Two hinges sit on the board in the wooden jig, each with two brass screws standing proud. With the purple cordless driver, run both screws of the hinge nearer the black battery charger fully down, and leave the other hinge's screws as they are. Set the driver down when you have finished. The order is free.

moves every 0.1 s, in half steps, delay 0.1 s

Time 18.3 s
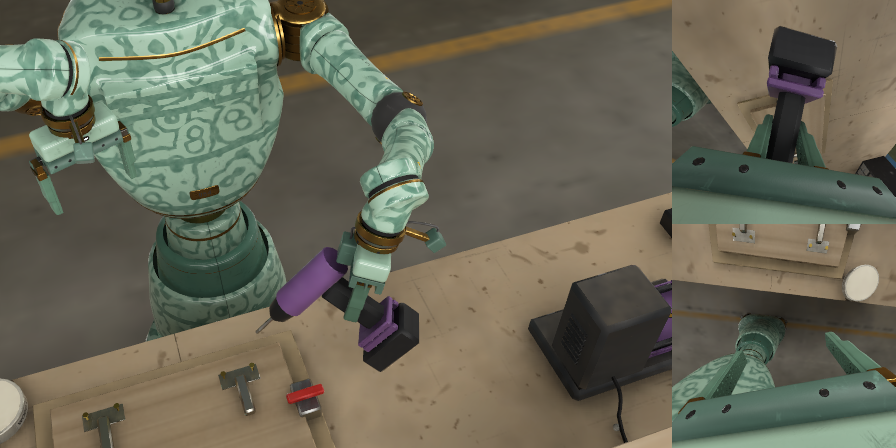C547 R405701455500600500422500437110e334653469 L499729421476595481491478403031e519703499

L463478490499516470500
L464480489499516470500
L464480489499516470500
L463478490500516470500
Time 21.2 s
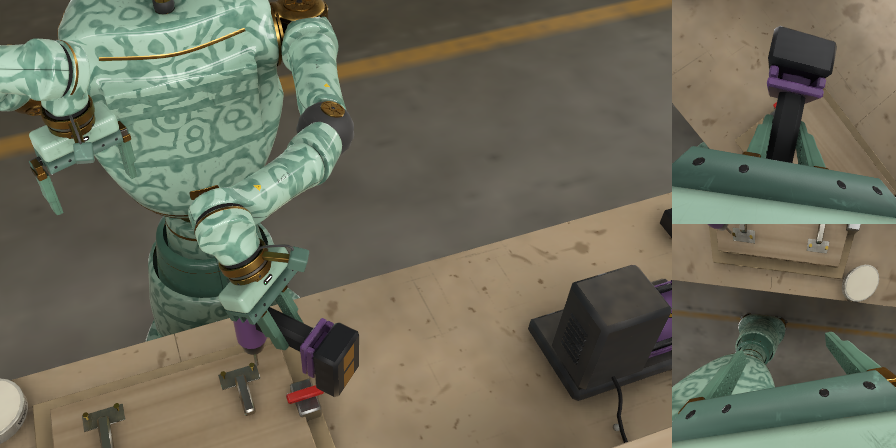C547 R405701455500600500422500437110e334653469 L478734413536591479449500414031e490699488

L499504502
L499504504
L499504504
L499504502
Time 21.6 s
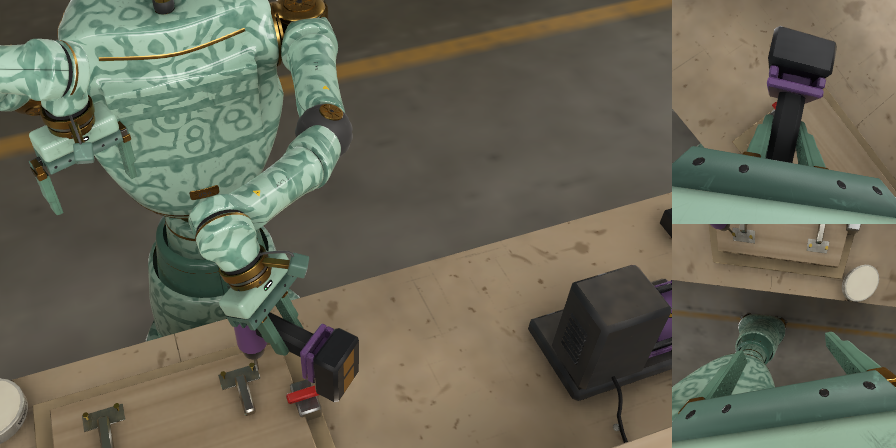C547 R405701455500600500422500437110e334653469 L478737412536591479449500414031e490700488

L499504502
L499502502
L499504504
hold
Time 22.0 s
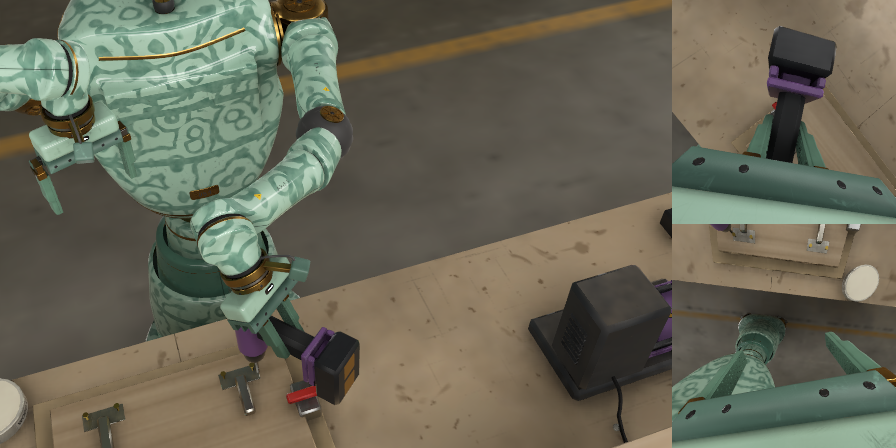C547 R405701455500600500422500437110e334653469 L478738412536591479449500414031e490701488

L497504501
hold
hold
L497502501
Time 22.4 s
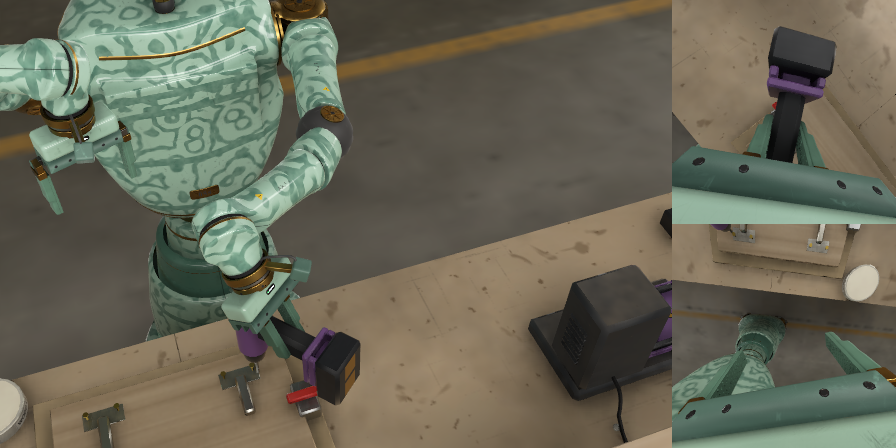C547 R405701455500600500422500437110e334653469 L478738412536591479450500414031e490701488

hold
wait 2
L499500502
hold
hold
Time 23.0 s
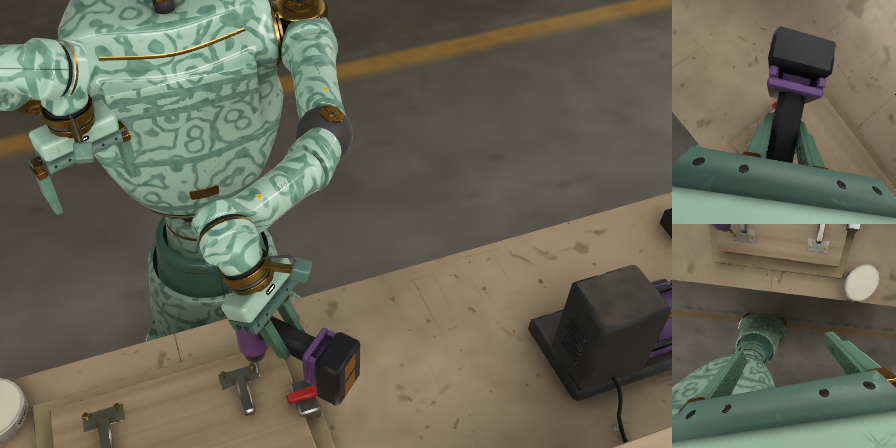C547 R404701455500600500422500437110e334654469 L478738412536591479449500414031e490701488

L499502502
hold
L500500500
hold
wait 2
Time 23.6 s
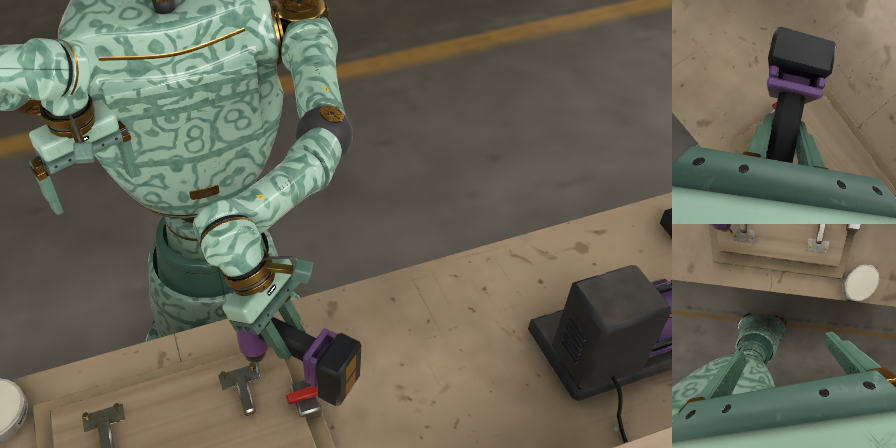C547 R405701455500600500422500437110e334653469 L478739412536591479449500414031e490701488

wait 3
L500498500
hold
hold
L502498501
hold
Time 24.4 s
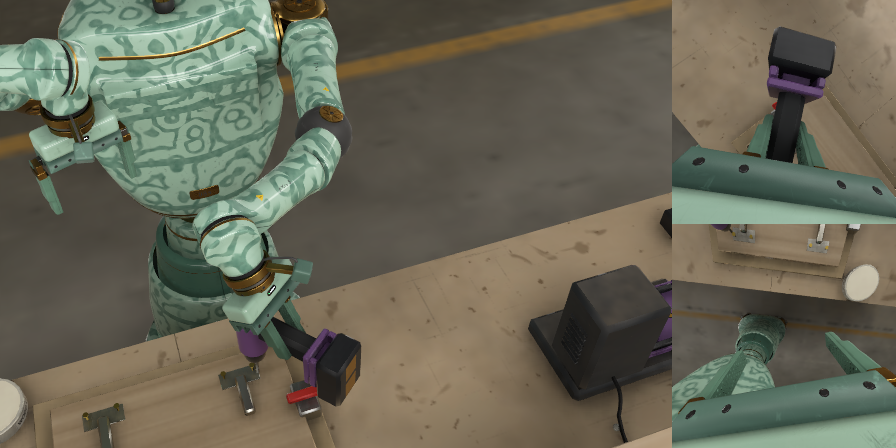C547 R405701455500600500422500437110e334653469 L478739412535591480449500414031e490701488

L502500501
hold
hold
hold
L499482502
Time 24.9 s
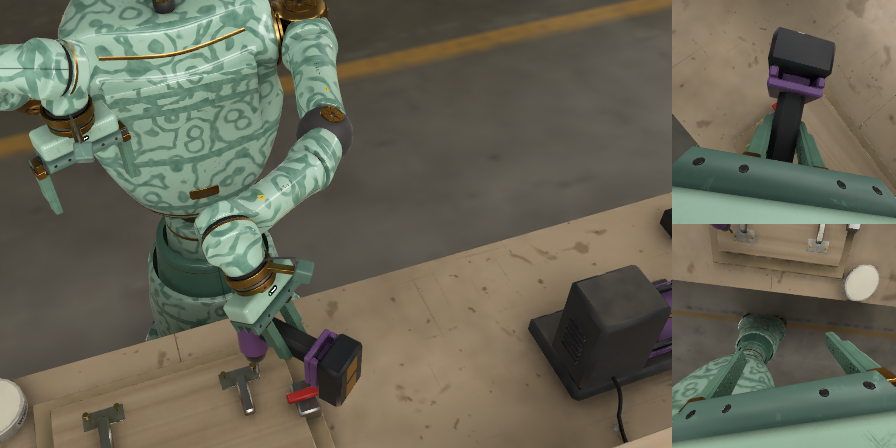C547 R405701455500600500422500437110e334653469 L479739412535591479449500414031e490701488

L496468500
L484458496497500497500
L470462495495500496500
L454470491494500493500
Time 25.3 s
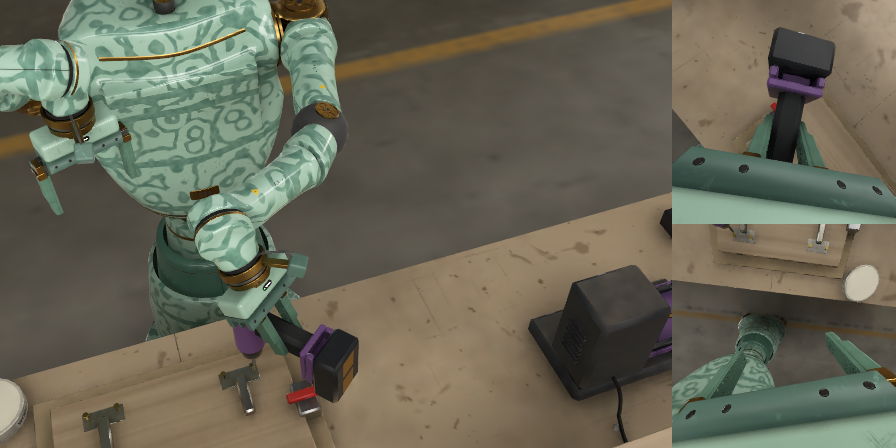C547 R405701455500600500422500437110e334653469 L477734411537590479449500414031e488699487

L444480490496500492500
L450492492496500492500
L465498496
L485498499
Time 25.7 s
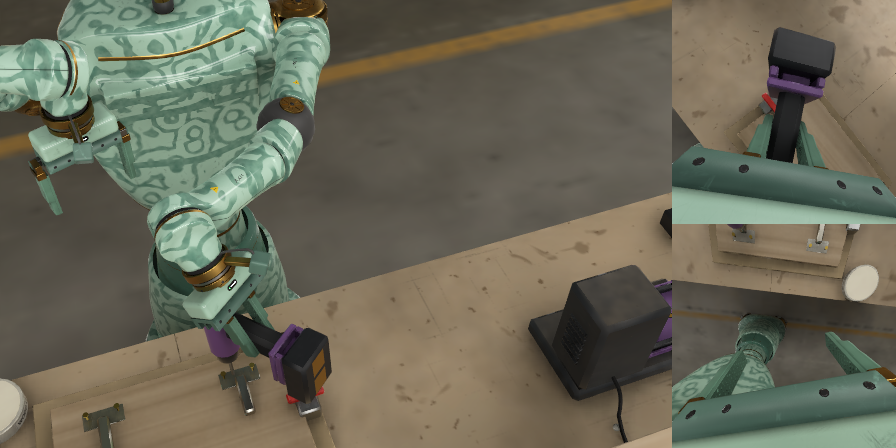C547 R404701455500600500422500437110e334653469 L467733408541588476450501414031e475696487

L497494501498500499500
hold
hold
L496492505500500500500
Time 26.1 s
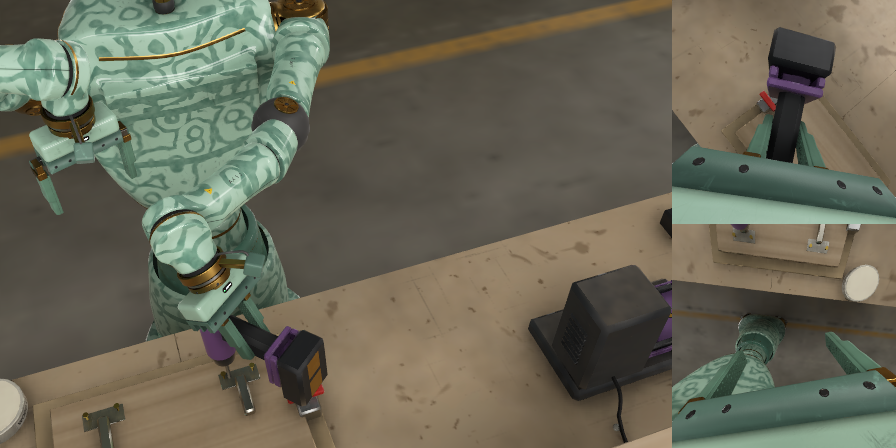C547 R405701455500600500422500437110e334653469 L466733408542588476450500414031e473696487

L493490506501500503500
L491490507
L490492509501500503500
L493494508
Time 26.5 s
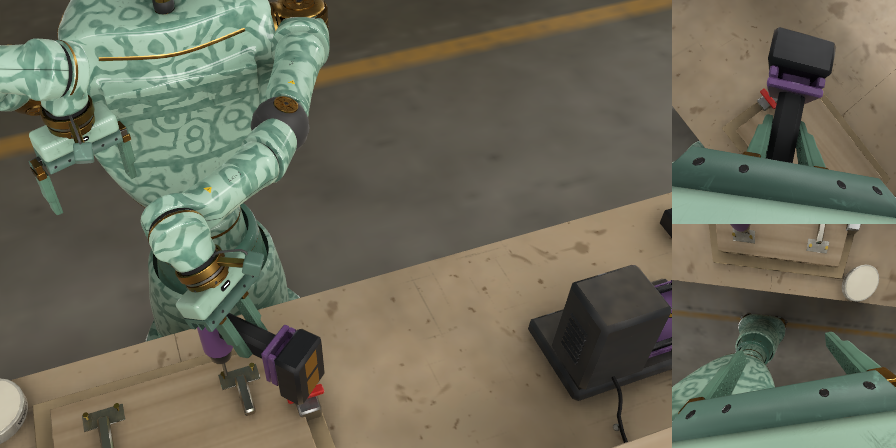C547 R405701455500600500422500437110e334653469 L465733409540588476450500414031e473696487

L498494506
L499494504
hold
hold
hold
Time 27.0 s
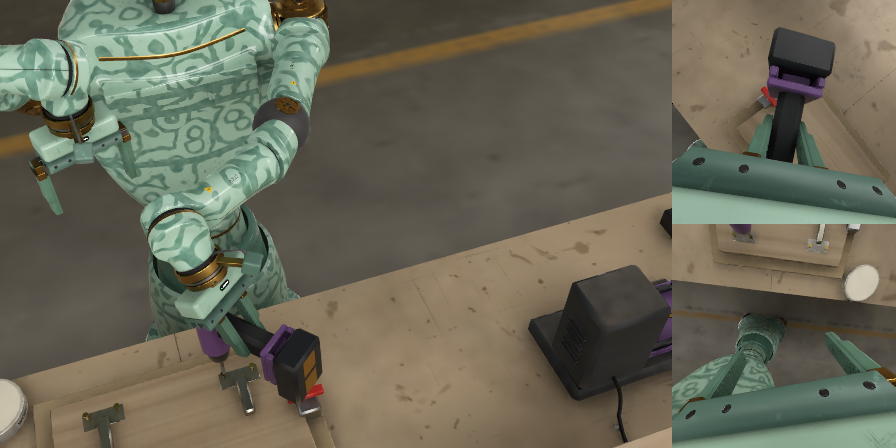C547 R405701455500600500422500437110e334653469 L464733409540589477450500414031e473696487

hold
L499492504
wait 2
L499492504
L499496504
L499500504
L499502502
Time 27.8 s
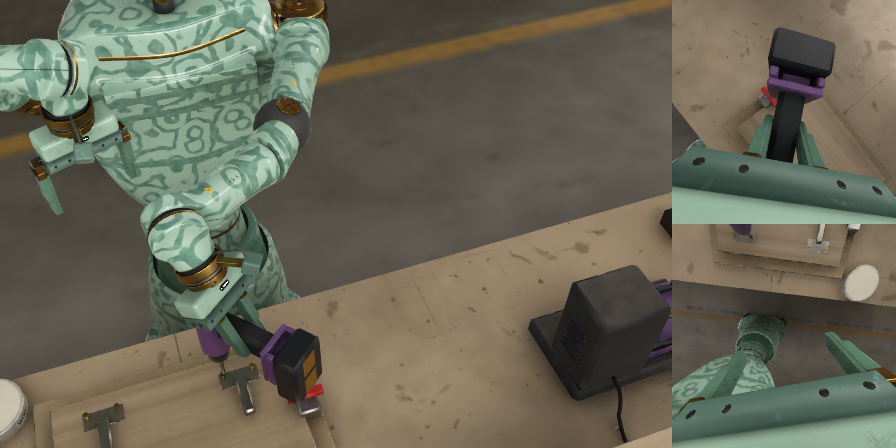C547 R405701455500600500422500437110e334653469 L464734409540589477450500414031e473696487

L499504502
L499504504
hold
L497500501
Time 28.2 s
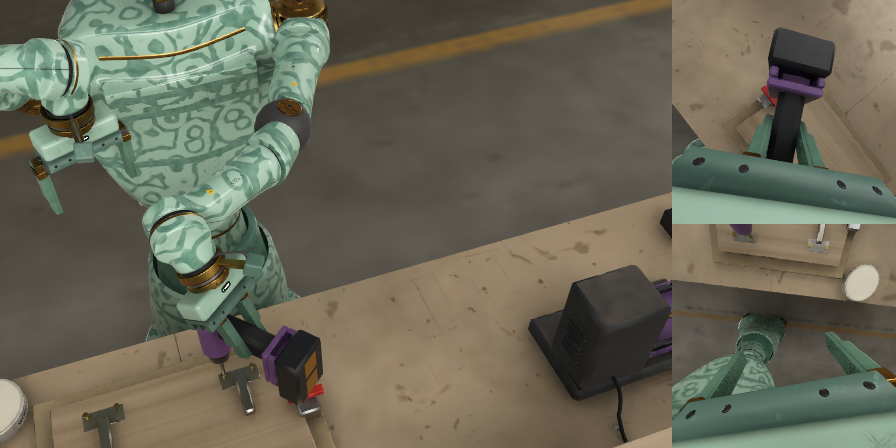C547 R405701455500600500422500437110e334653469 L464735410539589477450500413031e474697487

hold
L500498500498502499500
L500500500
hold
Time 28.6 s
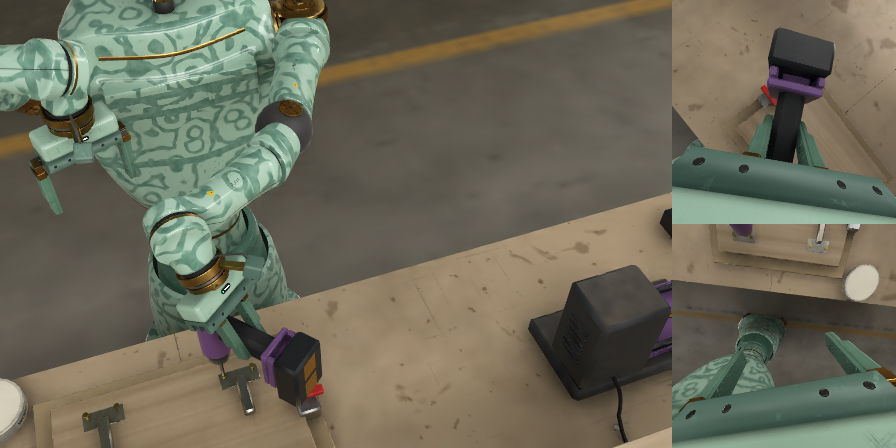C547 R404701455500600500422500437110e334654469 L464735409539589477450500414031e474697487

L499498502
L499498502
L502500501
hold
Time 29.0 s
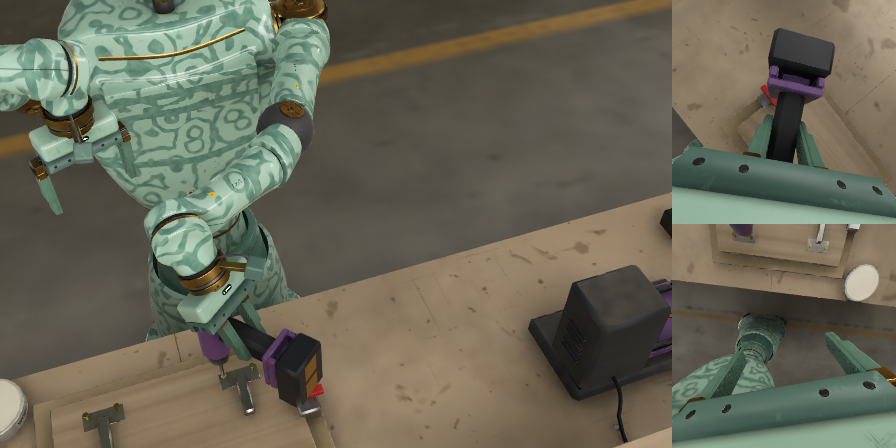C547 R404701455500600500422500437110e334653469 L464736409539589477450499413031e475698487

hold
L499498502
L499498502
L500498500
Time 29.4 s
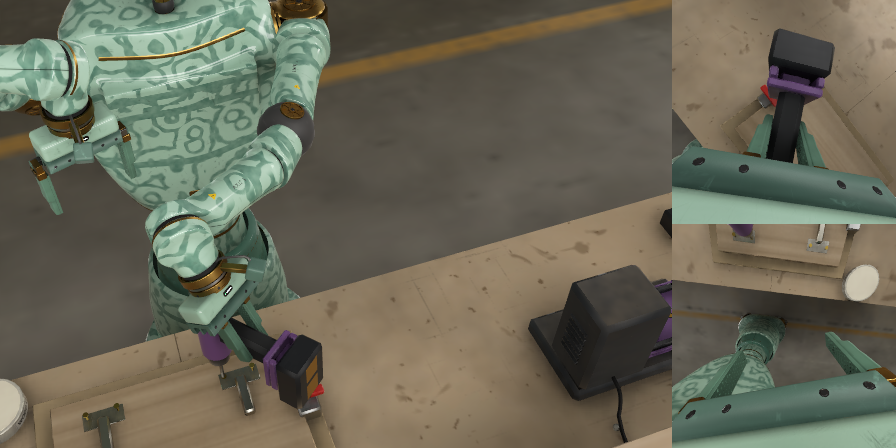C547 R404701455500600500422500437110e334653469 L465737409539589477450499413031e475698487

L500498500
hold
L499498502
hold
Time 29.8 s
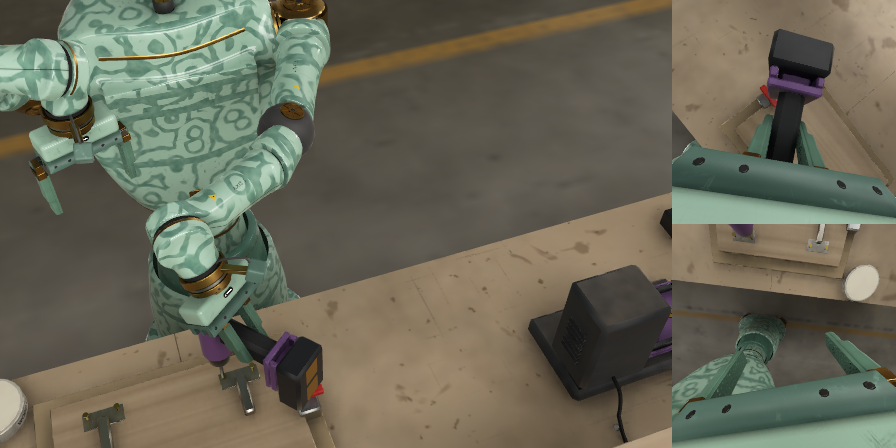C547 R404701455500600500422500437110e334653469 L465737409538589477450499414031e475698487

L500498500
L500498500
hold
L499498502
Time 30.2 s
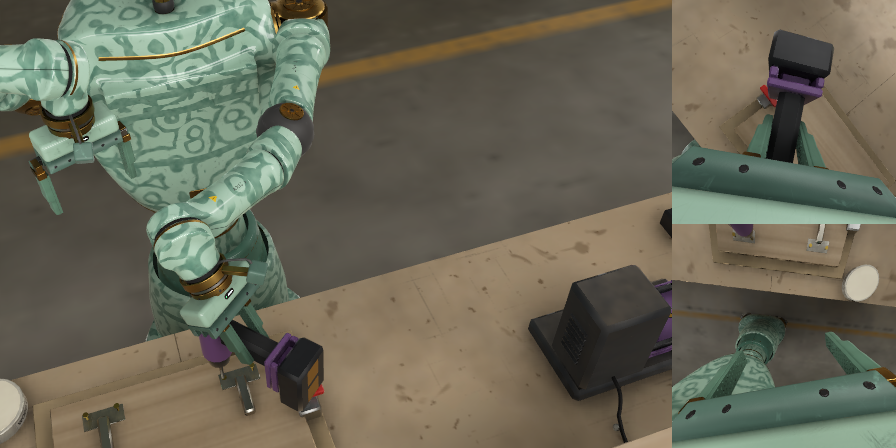C547 R404701455500600500422500437110e334653469 L465738409539589477450499413031e474699487

hold
L500498500
L500498500
hold
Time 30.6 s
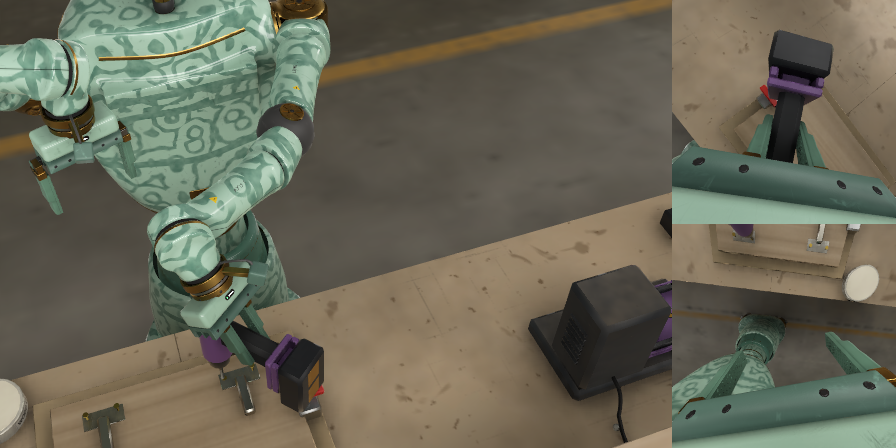C547 R404701455500600500422500437110e334653469 L465738409539589477450499413031e474699487

L501498503
L501500503
hold
hold
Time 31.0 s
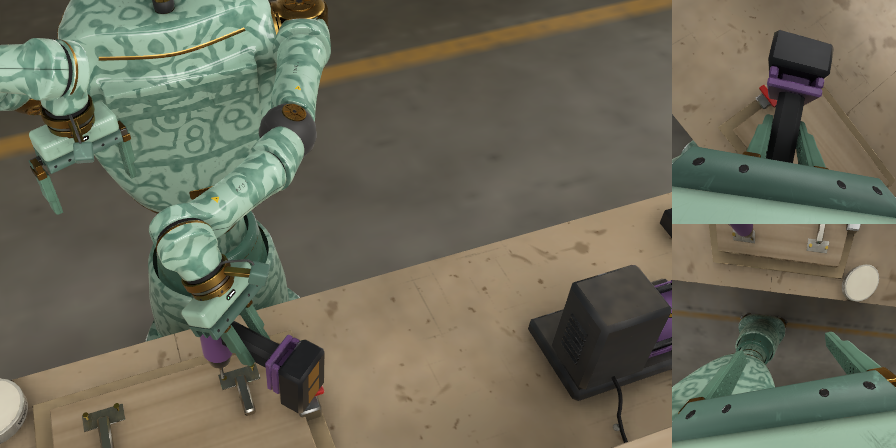C547 R405701455500600500422500437110e334653469 L465738409538589476450499414031e475699487

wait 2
L499486502
L501472503
L507460505
L515458510499500497500
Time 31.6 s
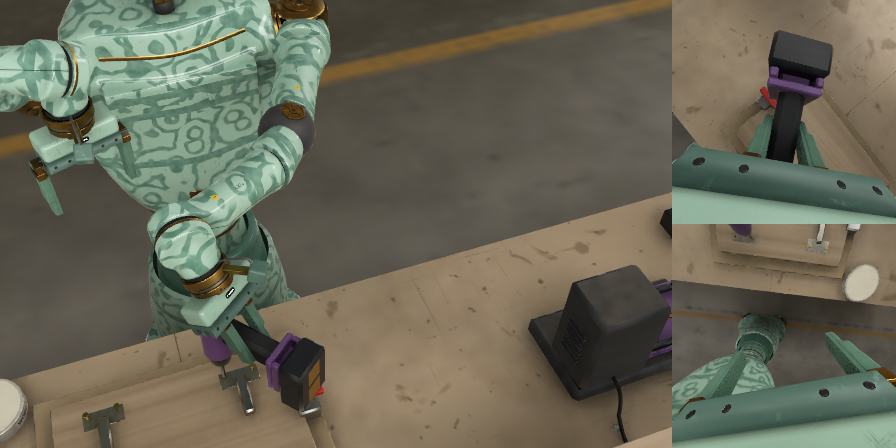C547 R404701455500600500422501437110e334654469 L466736409539589477449500414031e475698487

L534468519498500495500
L545482523498500493500
L541496522
L526502516500498496500
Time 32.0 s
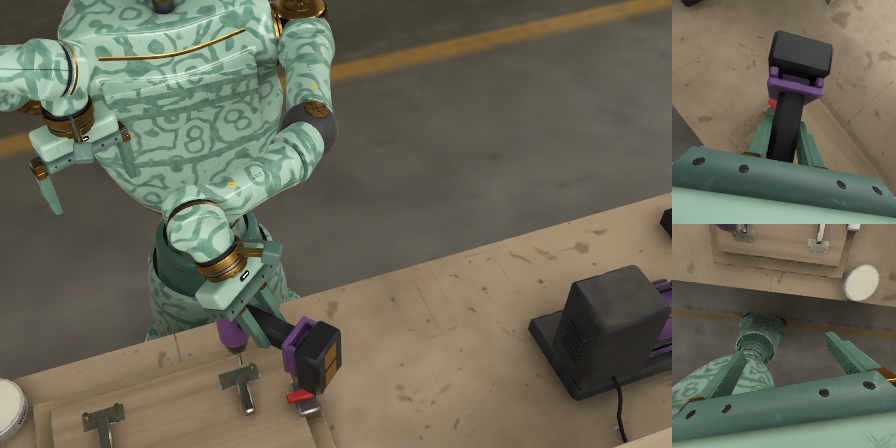C547 R405701455500600500422501437110e334653469 L473732412542587476449501414031e484698487

L511500511
hold
hold
hold
L500494500
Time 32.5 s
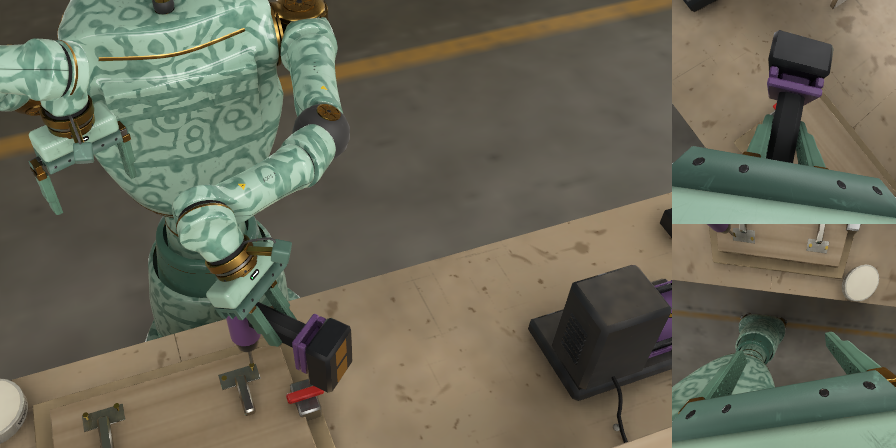C547 R405701455500600500422500437110e334653469 L475733414543587476450501414031e489700487

L501498498
L501504498
L500504500
L499504502
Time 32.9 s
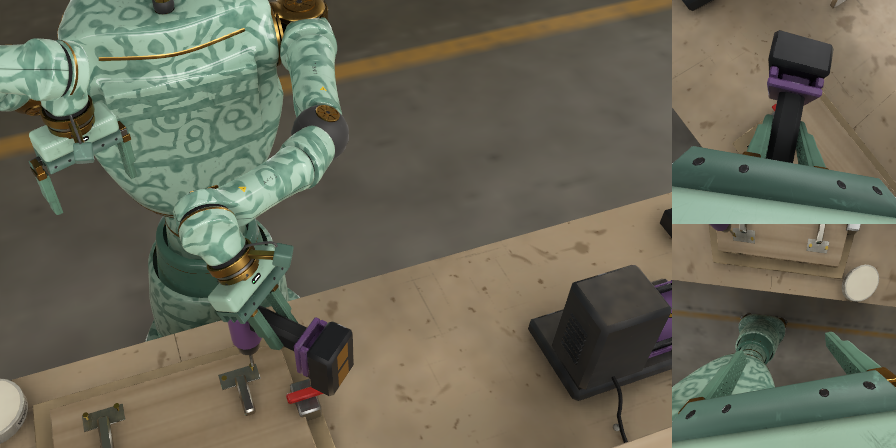C547 R405701455500600500422500437110e334653469 L476734413543587476450501413031e488700487

hold
L497502501
L497500501
L499500502
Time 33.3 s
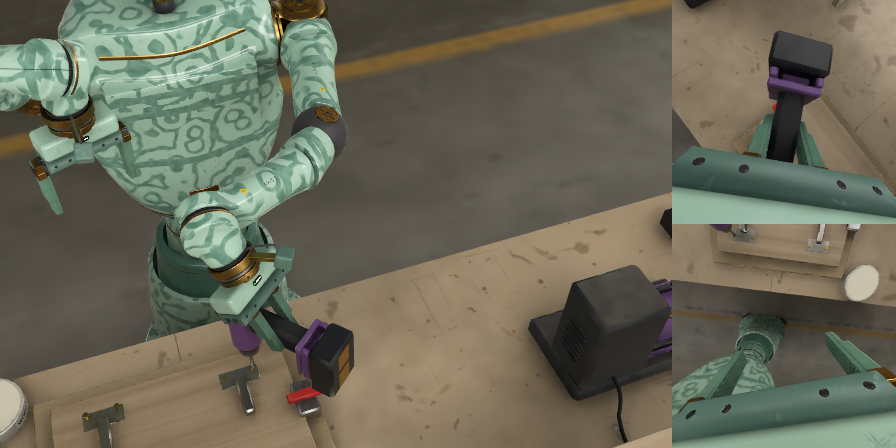C547 R405701455500600500422500437110e334653469 L476735413543587477450501413031e488701487

L499498502498502499500
L500498500
L500498500
L501498503
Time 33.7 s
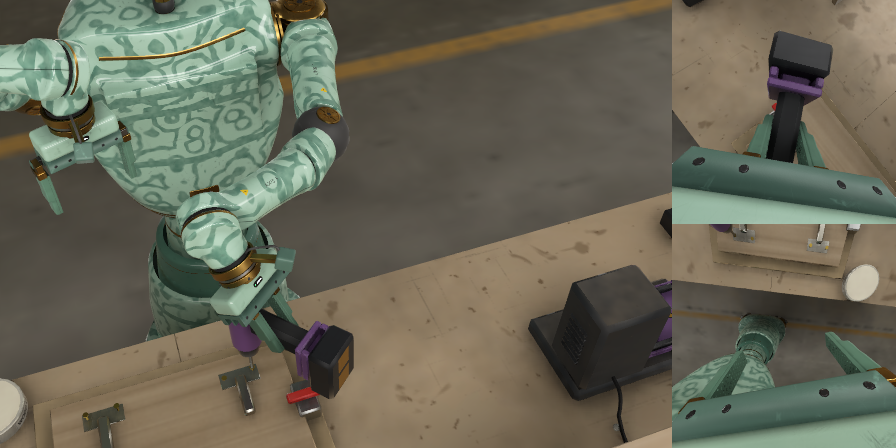C547 R405701455500600500422500437110e334654469 L476736413542587476450501413031e488701487

L501498503
L502498501
L500498500
L500498500
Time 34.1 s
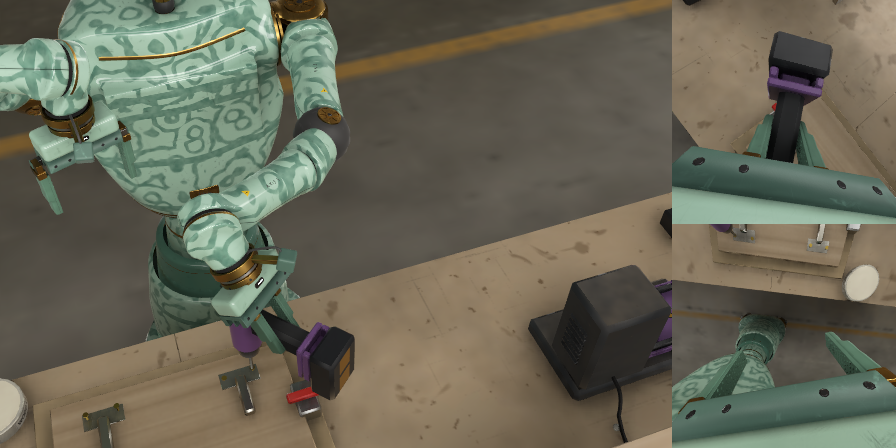C547 R405701455500600500422500437110e334653469 L476736413542587476450501413031e489702488

L499498502
L499500502
hold
L500498500
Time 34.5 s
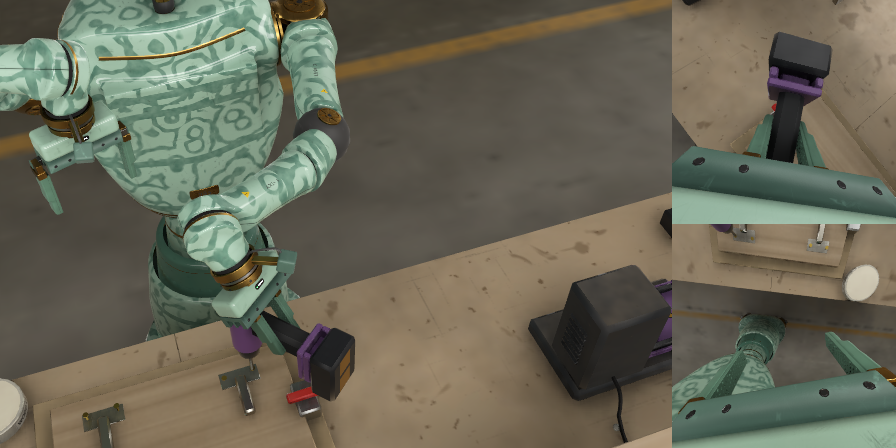C547 R405701455500600500422500437110e334653469 L476737412543587476451500413031e489702488

L500498500
hold
L501498503
L501498503
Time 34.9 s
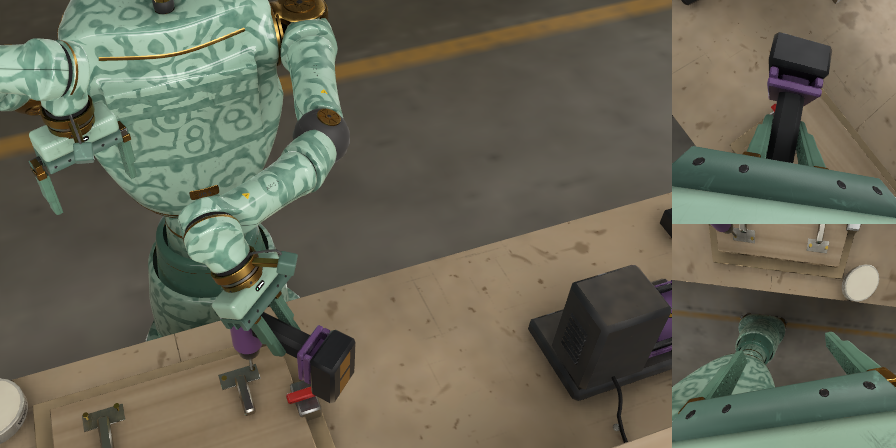C547 R404701455500600500422500437110e334653469 L476737412542587476450501414031e489702488

hold
L500498500
hold
L499498502
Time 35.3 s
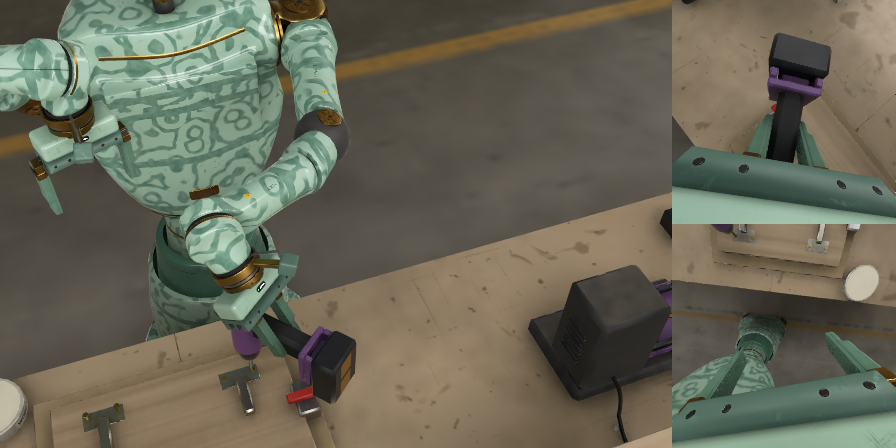C547 R404701455500600500422500437110e334653469 L477738412542587476450500413031e489703488

L499498502
hold
L501500503
hold
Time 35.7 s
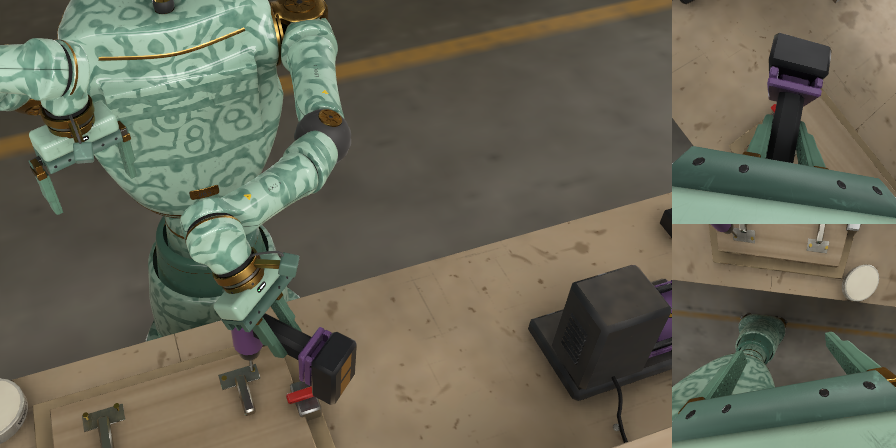C547 R405701455500600500422500437110e334653469 L477738412542587476450500414031e489703488

L502500501
hold
hold
hold
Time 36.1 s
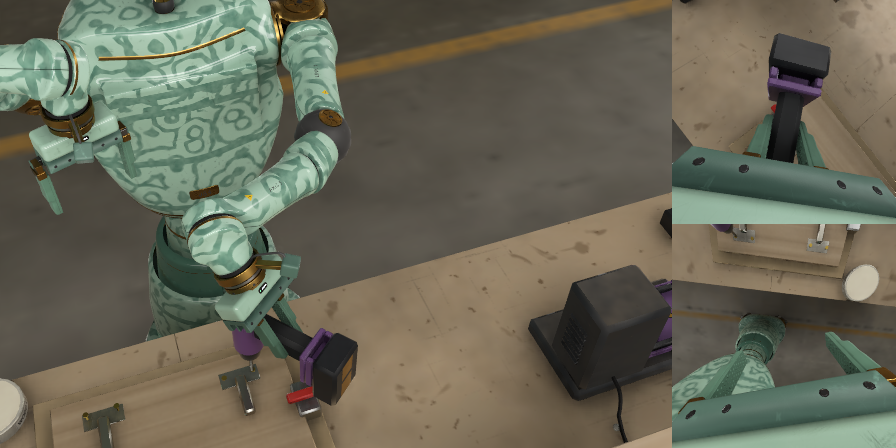C547 R405701455500600500422500437110e334653469 L477738412542587476450500413031e489703488

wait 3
L499486502
L499472502
L499446502
L502432505499498504500
L515444510500492513500
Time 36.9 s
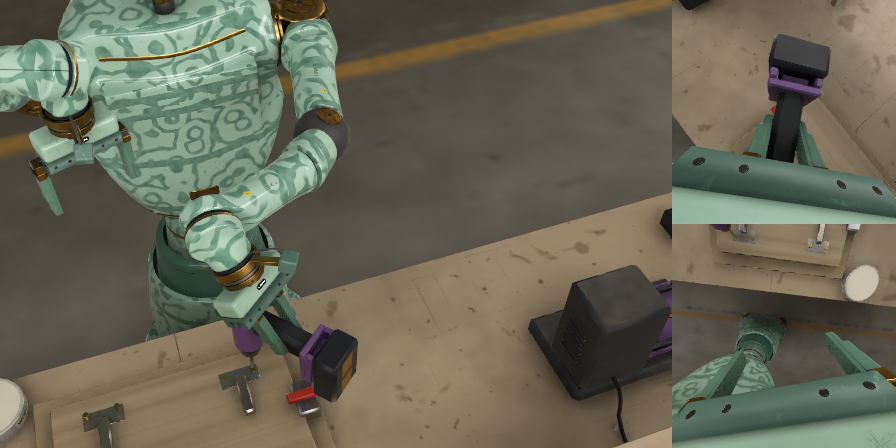C547 R405701455500600500422501437110e334654469 L477734412543587476449501414031e488701487

L529468513500488523500
L537490516500484528500
L538498518500484530500
L535500520499484532500
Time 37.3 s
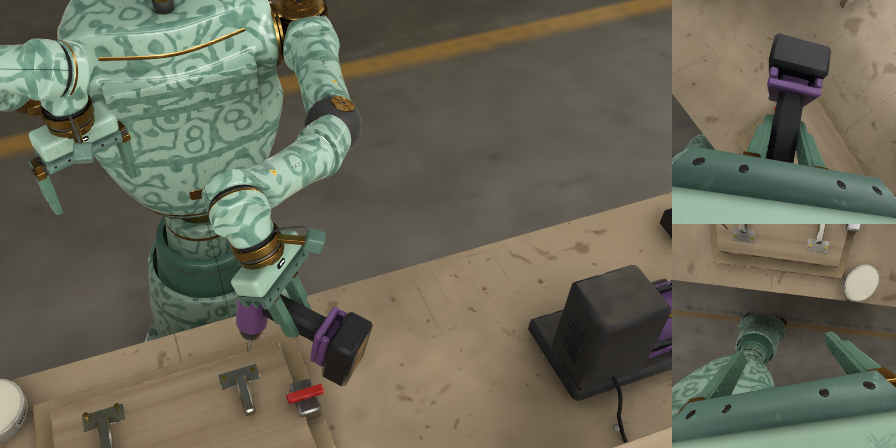C547 R405701455500600500422501437110e334653469 L482728414531593479457494410031e495697489

L536500518499482532500
L536500518501482532500
L536502518501484532500
L536500518499484532500
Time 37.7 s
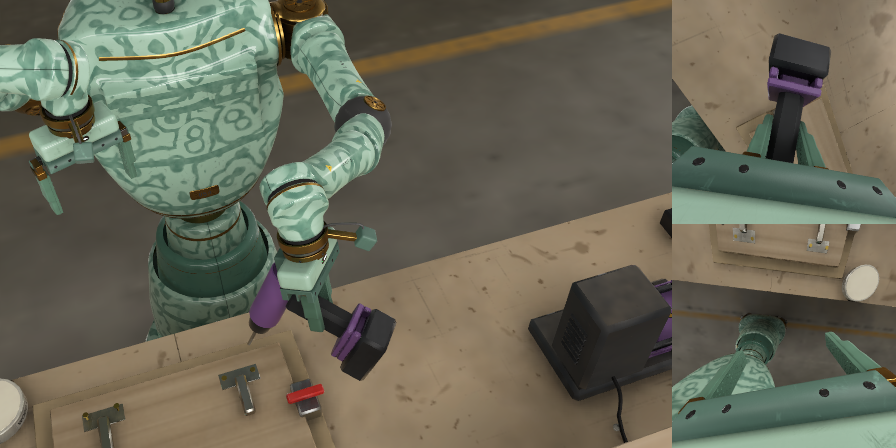C547 R405701455500600500422501437110e334654469 L490729417511598482471485405031e507700492

L536500518499482532500
L537502516501482532500
L537502516501484532500
L537504516501484532500
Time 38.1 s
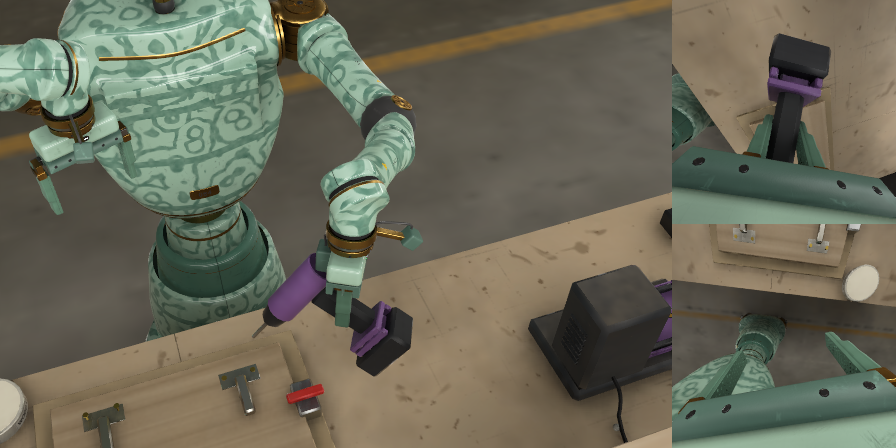C547 R405701455500600500422501437110e334653469 L498731420489598481488480403031e517704497

L537502516499484532500
L537504516499482532500
L537504516501482532500
L537506516501484532500
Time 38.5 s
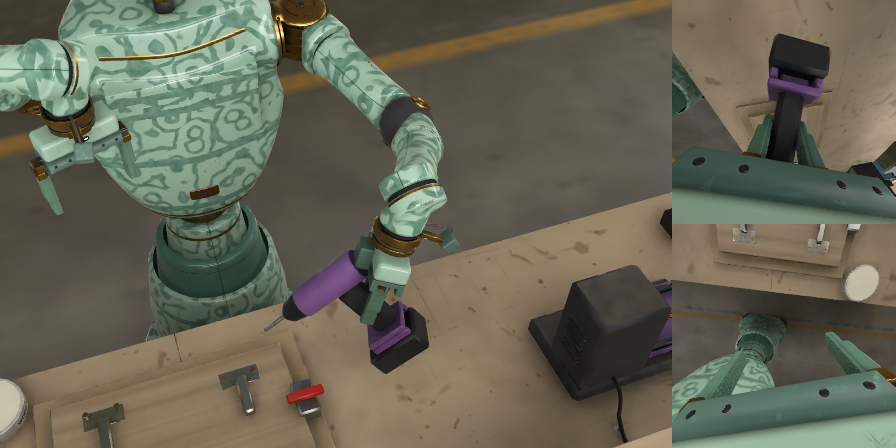C547 R405701455500600500422501437110e334654469 L506733423469592478505479402031e525709503

L537506514501484532500
L537506514501482532500
L537506514499482532500
L539508517499484532500
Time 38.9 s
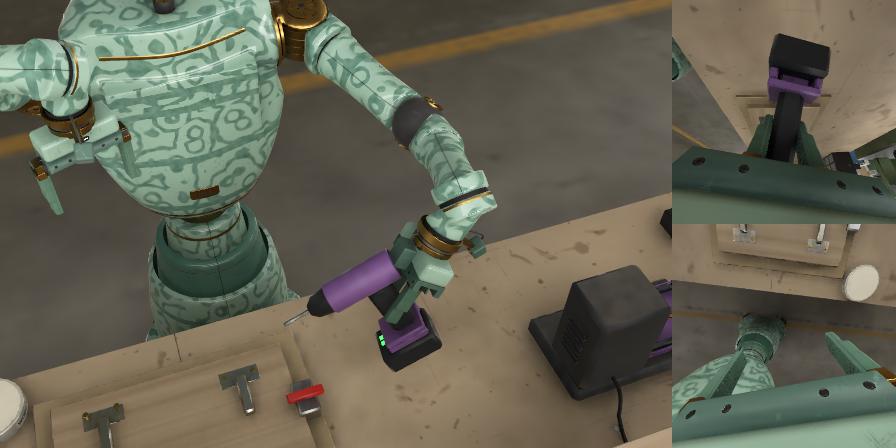C547 R405701455500600500422500437110e334654469 L514736426450583474522483404031e530713509

L539508517501484532500
L539508515501482532500
L540508513501482532500
L537510514499484532500
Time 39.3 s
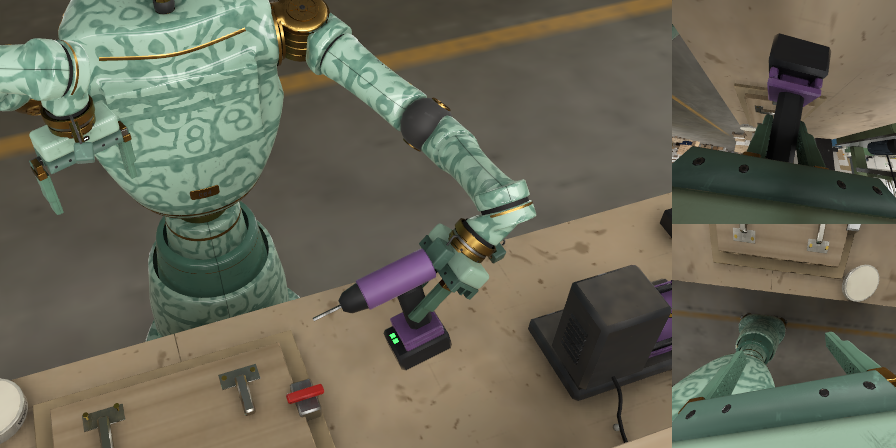C547 R405701455500600500422500437110e334654469 L523739429436569467537490408031e534718514

L536516513500486528500
L528528510501488522500
L517538506500492513500
L507538505500496506500
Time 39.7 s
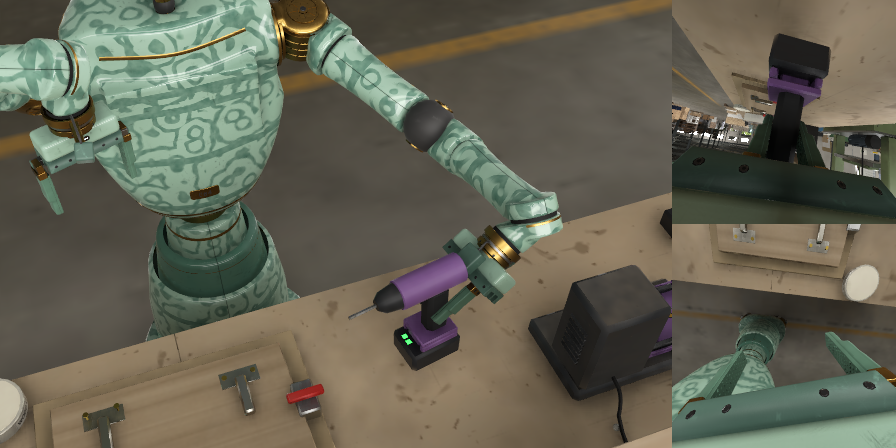C547 R405701455500600500422500437110e334653469 L530745431427555459548498412031e535721517

L501530503
L499518504
L499510504
L499506504
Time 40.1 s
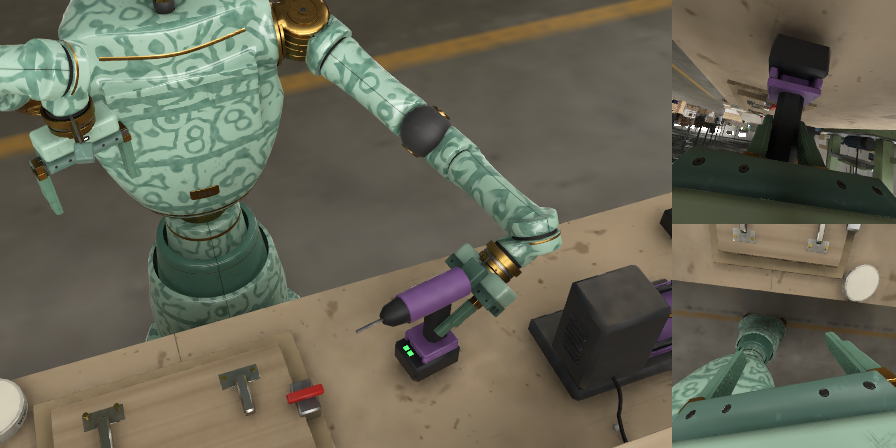C547 R405701455500600500422500437110e334653469 L531753431427553458549500413031e534724516

L499504502
L499500502
hold
L499494502499500502500
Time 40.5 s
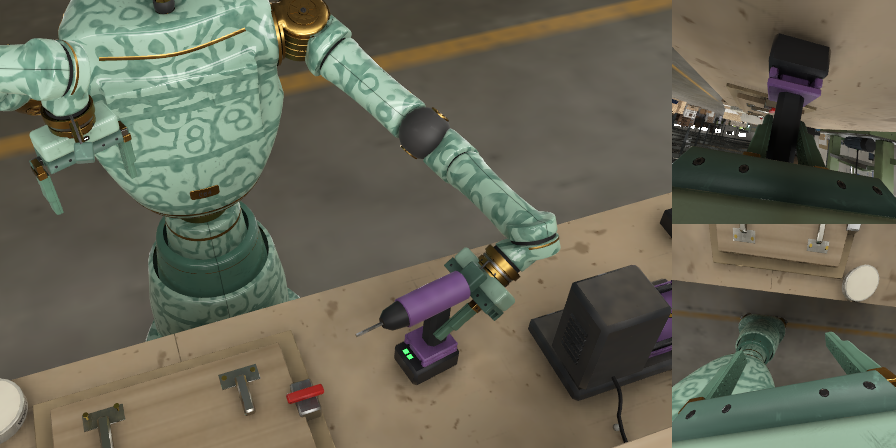C547 R405701455500600500422500437110e334653469 L531755431426553458549500413031e533725516

hold
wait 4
L497496501
hold
hold
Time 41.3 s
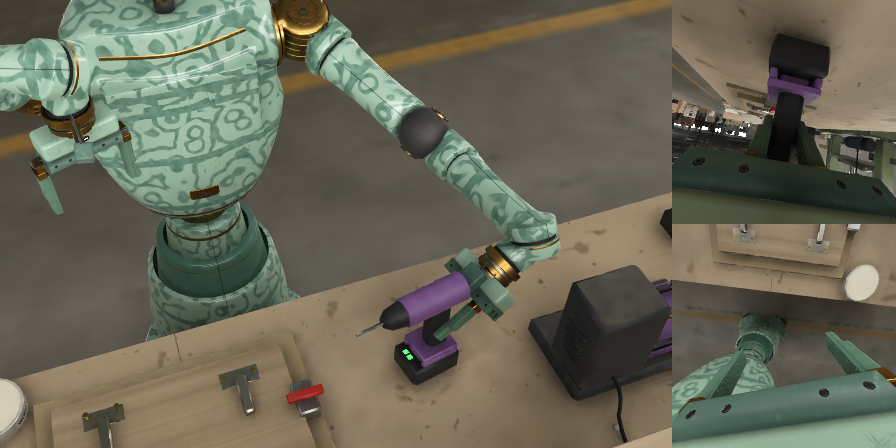C547 R405701455500600500422500437110e334653469 L531755431426553458549500413031e533724516

hold
L497498503500500500540
L497498501500500500540
L499502502500500500538
hold
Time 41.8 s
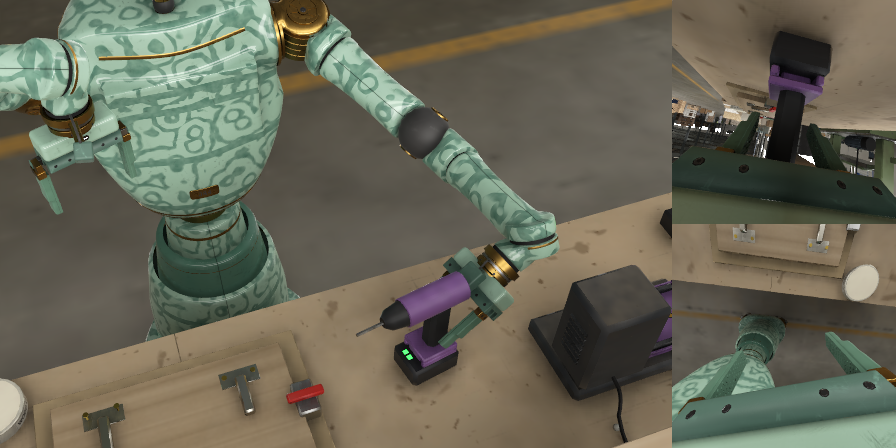C547 R404701455500600500422500437110e334653469 L531754431426553458549499413071e533725516

hold
hold
L504490506
L512476509
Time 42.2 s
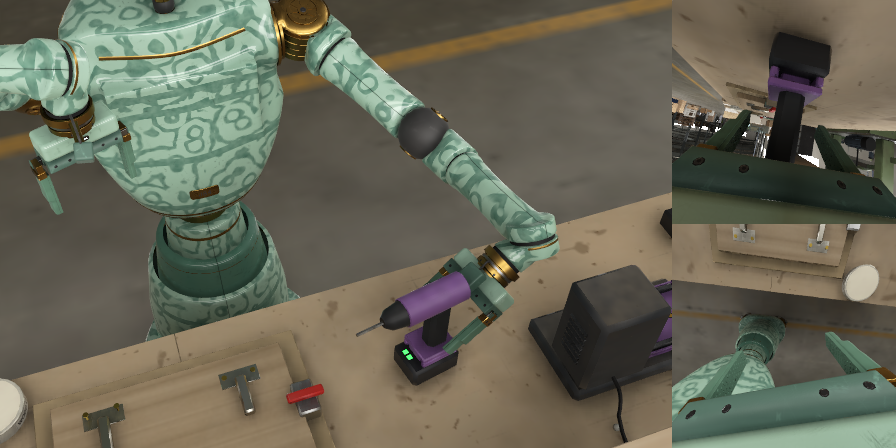C547 R404701455500600500422500437110e334654469 L531755431426553458549499413090e533725516

L515458510
L510442508
L505424504
L502410501
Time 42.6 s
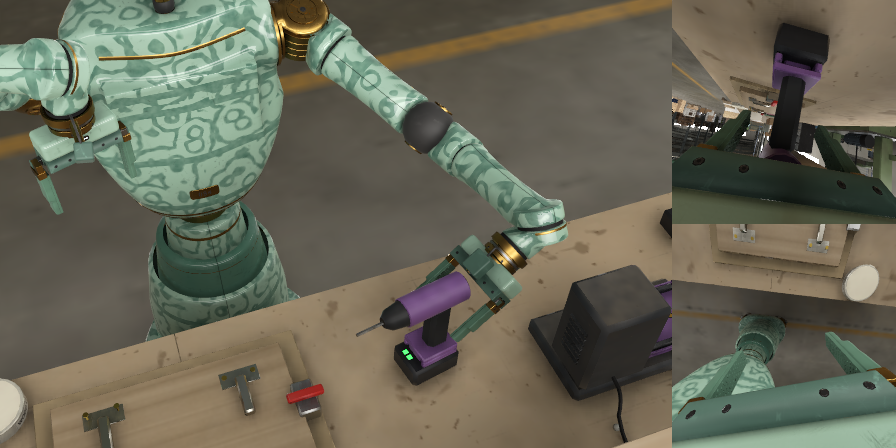C547 R405701455500600500422500437110e334654469 L533747432426553458549499413090e536722517

L503400503500500500508
L510398508
L515402510500500500508
L517410511
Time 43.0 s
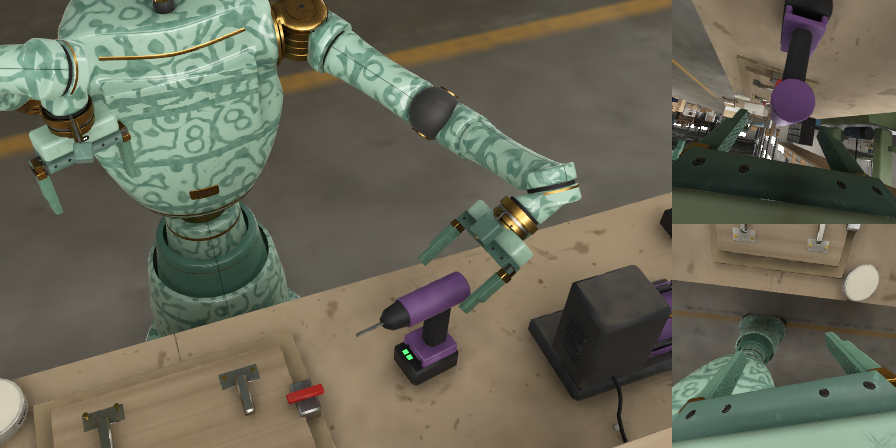C547 R404701455500600500422500437110e334654469 L535727433426553458549499413098e538713517

L515426510500502500505
L514442507
L509462505500500500500
L503482503
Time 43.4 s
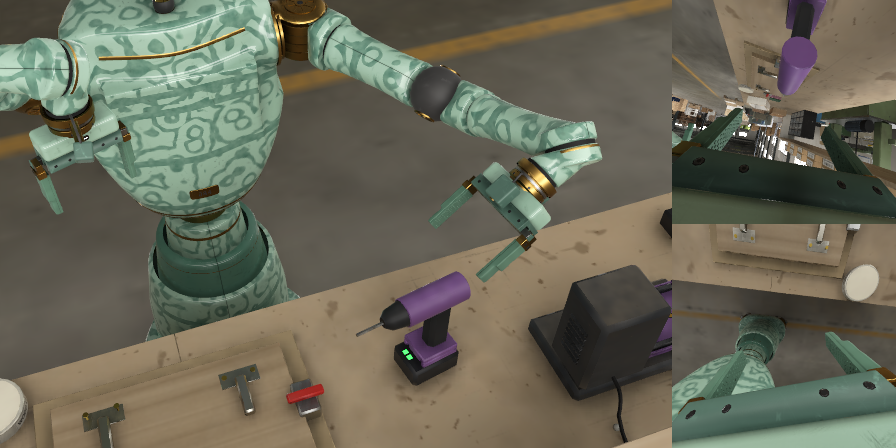C547 R405701455500600500422500437110e334653469 L538711435426553458549499413110e537701514

hold
hold
hold
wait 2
L502500501
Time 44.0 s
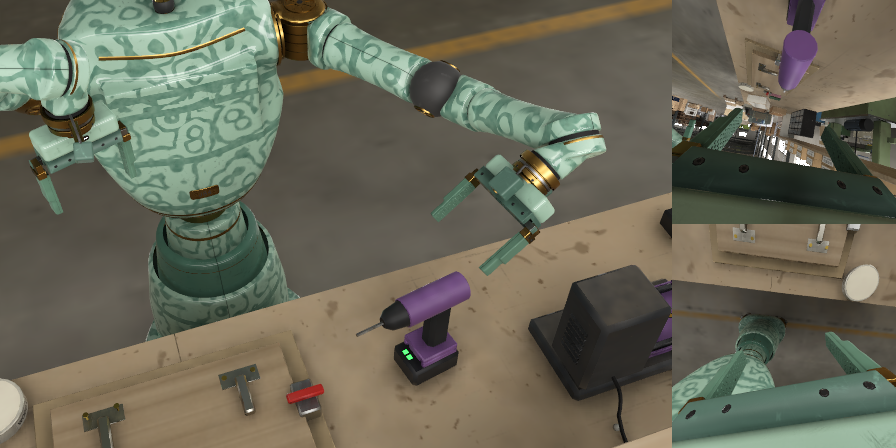C547 R404701455500600500422500437110e334653469 L539709435426553458549499413110e537699514

hold
hold
hold
hold
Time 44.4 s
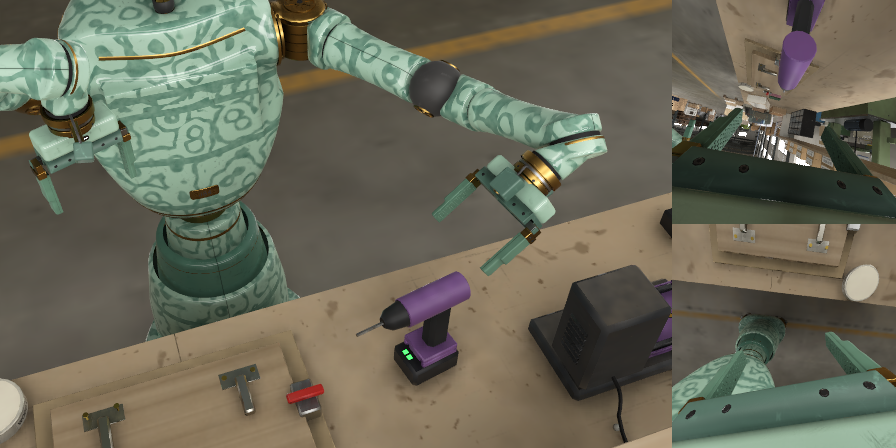C547 R405701455500600500422500437110e334653469 L539709435426553458549499413110e537699514

hold
hold
hold
hold
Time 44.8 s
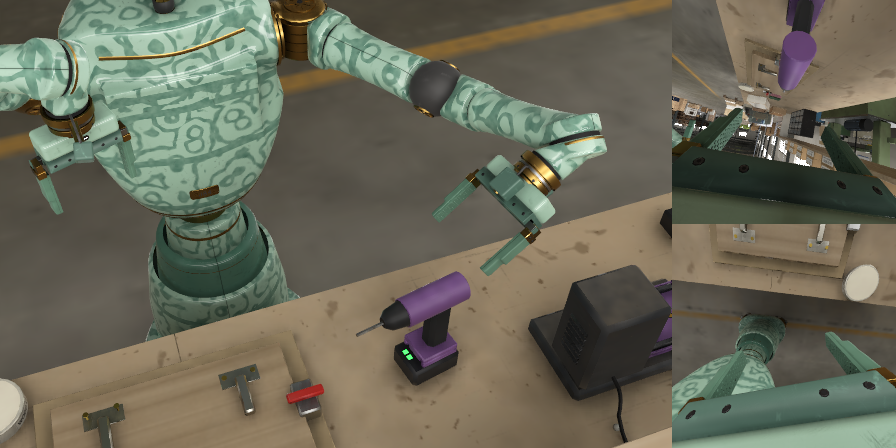C547 R405701455500600500422500437110e334653469 L539709435426553458549499413110e537699514

hold
hold
